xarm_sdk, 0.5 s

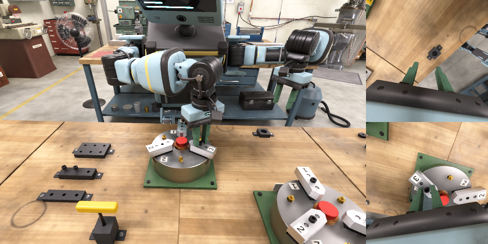R 573 21 127, 0 0 -100, 42 -91 0, 19. L 410 345 171, 0 0 -100, -90 -44 0, 44. Base. Camera 1016 -58 480, -84 5 -54, 5 100 2
right.set_servo_cartesian([572.6, 20.8, 127.4, -179.9, -0.1, 24.7])
right.set_gripper_position(148)
left.set_servo_cartesian([410.1, 345.1, 171.1, -179.8, 0.0, -63.8])
left.set_gripper_position(338)
base.move(0.0, 0.0, 0.0)

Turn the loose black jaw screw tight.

right.set_servo_cartesian([572.7, 21.2, 128.2, -179.9, -0.1, 30.2])
right.set_gripper_position(1)
left.set_servo_cartesian([409.9, 345.0, 170.9, -179.8, 0.0, -63.8])
base.move(-0.1, 0.2, 0.0)
